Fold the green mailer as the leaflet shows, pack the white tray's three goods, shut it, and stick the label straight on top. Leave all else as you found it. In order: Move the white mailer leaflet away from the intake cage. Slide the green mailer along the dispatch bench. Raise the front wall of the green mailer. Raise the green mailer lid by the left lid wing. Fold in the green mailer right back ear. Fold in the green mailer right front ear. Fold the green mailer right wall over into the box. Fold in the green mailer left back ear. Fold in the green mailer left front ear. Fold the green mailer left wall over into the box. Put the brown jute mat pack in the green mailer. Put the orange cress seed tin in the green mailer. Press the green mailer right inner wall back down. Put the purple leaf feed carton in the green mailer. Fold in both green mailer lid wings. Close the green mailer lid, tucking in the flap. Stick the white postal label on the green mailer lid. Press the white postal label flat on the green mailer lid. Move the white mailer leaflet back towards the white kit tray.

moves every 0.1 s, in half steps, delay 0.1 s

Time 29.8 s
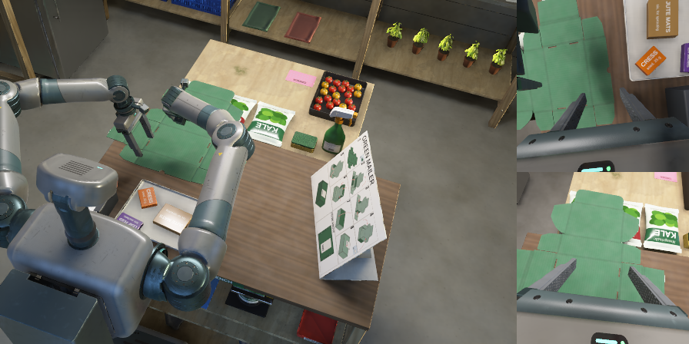C551 R461861589515588544595500468126e499777492 L421862560524597496468504405081e328782528

R504530498 L502528500
R508562500 L506560502
R508592502 L506586502
R508598504 L508592502
R504584500e478562505 L504576502
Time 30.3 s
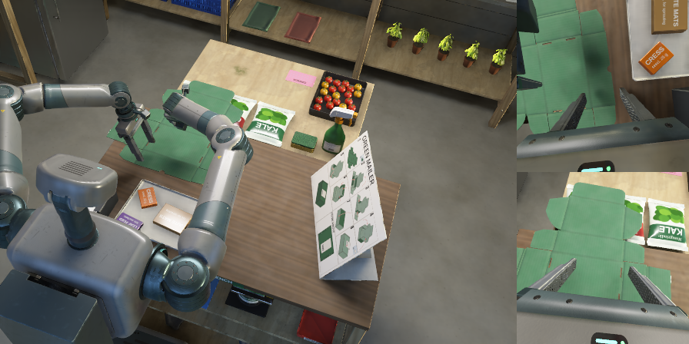C551 R462872590515588544595500468126e498785493 L422872561524597496468504405081e330788529

R504564498e480546503 L502554500
R502544496 L502530496
R502532496 L502514496
R502526496
R502524498
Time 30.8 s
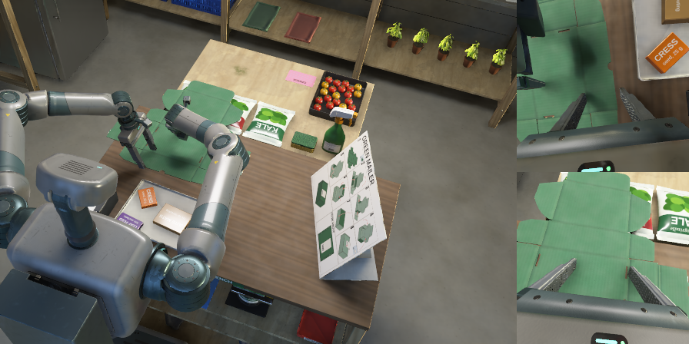C551 R462882590515588545595500468125e496791493 L422880561524597496468504405081e331792529

R502526496500502500500
R502534496
R502542496
R502550496
hold
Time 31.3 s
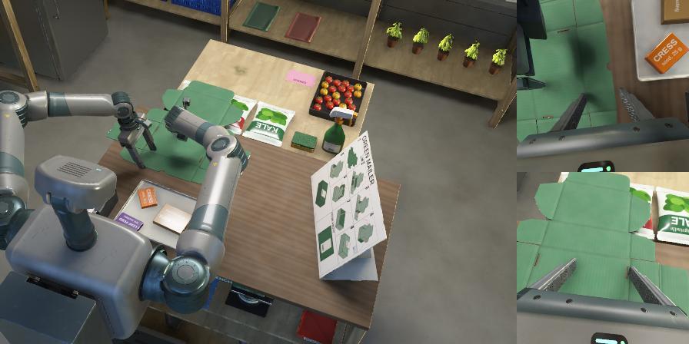C551 R462882590516587546595500468125e495792493 L422879560524597496468505405081e331792529

hold
hold
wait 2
L502502504
L502502508
L502504510
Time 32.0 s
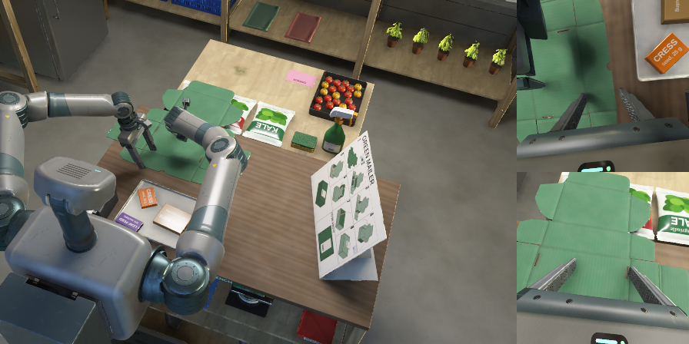C551 R462882590516587546595500468125e495792493 L422880561524597496468505405081e332793529

hold
hold
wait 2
L500508504
L498514504
L498522506e506506502
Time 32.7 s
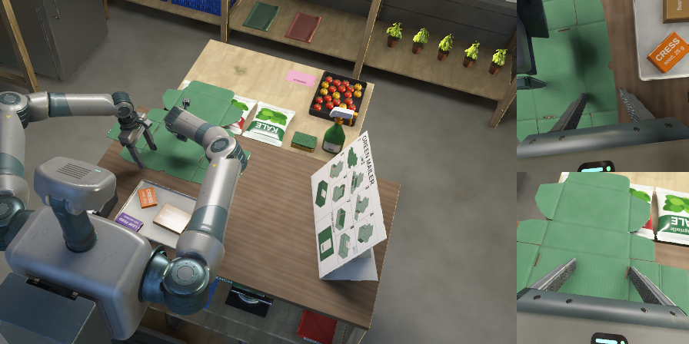C551 R462882590516587546595500468125e495792493 L422880561524597496468505405081e332793529

L500522508
L507518520
L511510529
L511500529
L509492520
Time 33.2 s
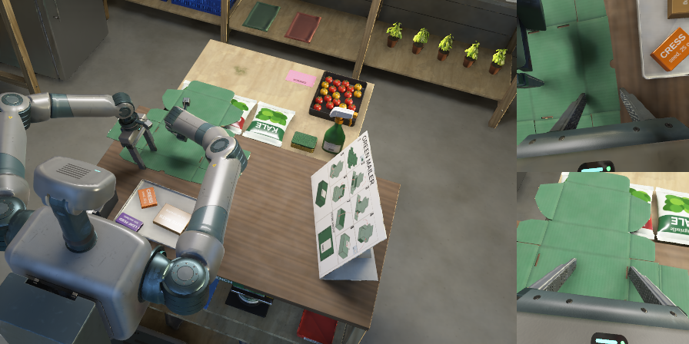C551 R462882590516587546595500468125e495793493 L422883564524597495468503405082e334794530

L504494506504500500497
L502498492
L502506494504500498500
L504512500
L504512510
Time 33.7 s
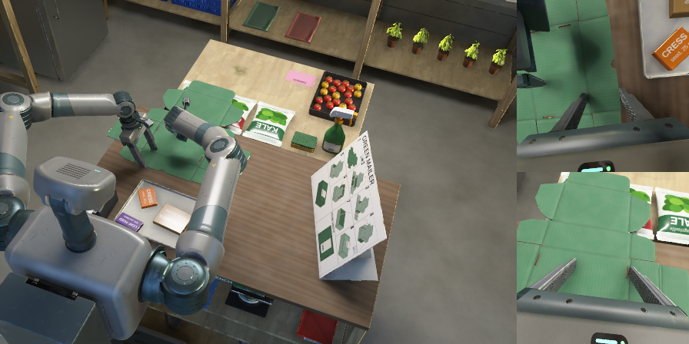C551 R462882590516587546594500467125e495792493 L422883563524597496467505406079e333794530

L507504518
L507492520512500497500
L507478518522500493500e472478493
L507462518531500488500
L509452516535500486500
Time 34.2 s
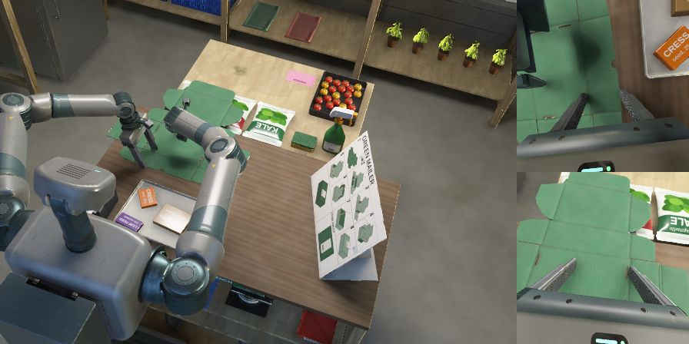C551 R462882590516587547594500467125e494793493 L422882565525597501467509406080e331793529

L509446516535500486500
L513444519533500488500
L516440533529500489500
L518444541526500491500
L519452555
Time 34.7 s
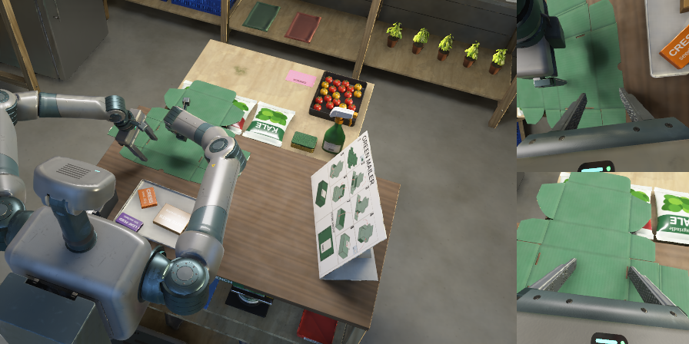C551 R462882590517587546594500466125e494793493 L424871568533592521469531410079e324788527

L523466567508500496497e527482511
L528486575498500500500e549490518
L528508577490500502478
L526528573482500507500
L523542565476500509490
